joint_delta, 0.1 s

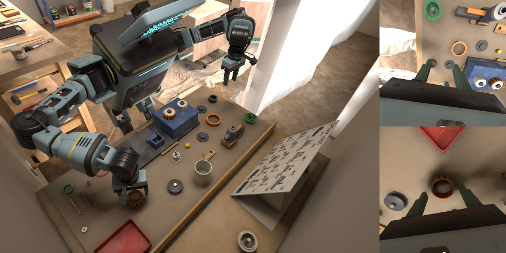R joints 136 64 -112 98 -83 83 -114, 508 -405 64, 0 0 -100, -57 -82 0, 77. L joints 150 46 -100 107 115 -97 56, 457 218 236, 1 0 -100, -9 -100 0, 51. Torso joints 395. Base. Camera 874 -552 835, -43 52 -74, 73 68 5

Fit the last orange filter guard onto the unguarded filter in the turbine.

R496496474500496470501500 L501500500500500499500500
